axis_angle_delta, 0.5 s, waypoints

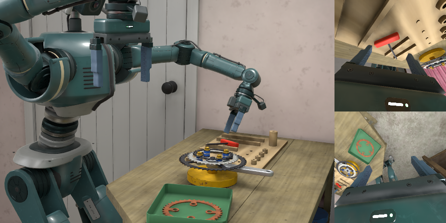R 436 -400 1206, 0 1 -100, -39 -92 0, 110. L 419 402 926, -21 -44 -87, 52 -81 28, 96. Base. Camera 945 -1261 1339, -42 89 -20, 90 43 1

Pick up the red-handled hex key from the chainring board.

right position: 0.0 0.0 0.0
left position: 1.1 2.2 -1.5; rotation: -0.13 0.67 0.73 37.8
